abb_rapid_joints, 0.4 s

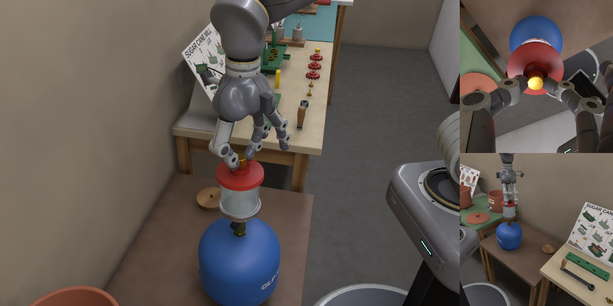R joints 16 4 3 115 -20 72 110, 474 -101 420, 0 0 -100, -81 -59 0, 19, tips 0 -24 176, 30 96 176, 0 19 178, -30 95 176. Torso joints 702. Base. Camera 569 497 865, -10 -80 -59, -99 12 -1
MoveAbsJ [16.3,3.7,2.5,115.2,-20.1,72.2,110.0], vmax, fine, tool0;
g_MoveTo 19.1;
Set_thumb [0.0,-23.8,175.6];
Set_index [30.3,95.5,176.0];
Set_middle [0.0,18.6,177.6];
Set_ring [-30.3,95.1,175.8];
Set_torso [702.4];
Set_base [0.0,0.0,0.0];

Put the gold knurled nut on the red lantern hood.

MoveAbsJ [14.2,4.0,0.8,115.0,-20.3,72.0,149.6], vmax, fine, tool0;
g_MoveTo 4.5;
Set_thumb [0.0,-14.1,172.7];
Set_index [30.3,95.1,176.1];
Set_middle [0.0,3.7,171.9];
Set_ring [-30.3,94.9,175.9];
Set_base [-0.2,0.0,0.0];
